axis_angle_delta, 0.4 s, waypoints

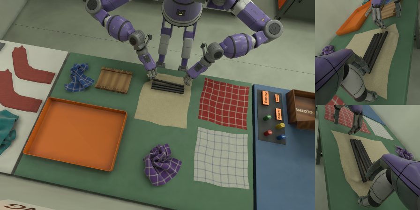R 410 -116 48, 0 0 -100, 71 70 0, 50, tips 15 14 124, 21 79 126, 4 80 125, -13 80 121. L 410 129 46, 1 0 -100, -71 70 0, 50, tips 15 -14 124, 21 -79 126, 4 -79 125, -13 -80 121. Base. Camera 992 16 971, -37 -5 -93, -18 98 2

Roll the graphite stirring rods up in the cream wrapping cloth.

right position: 0.0 0.0 0.0; gripper: 5.1; thumb: 0.0 0.0 0.0; index: 0.1 0.0 0.0; middle: 0.0 0.0 0.0
left position: 0.0 0.0 0.0; gripper: 6.9; thumb: 0.0 2.6 -0.2; index: -0.6 -2.5 -0.1; middle: 0.2 3.5 -4.7; ring: 0.2 4.1 -4.9
base: 0.0 0.0 0.0
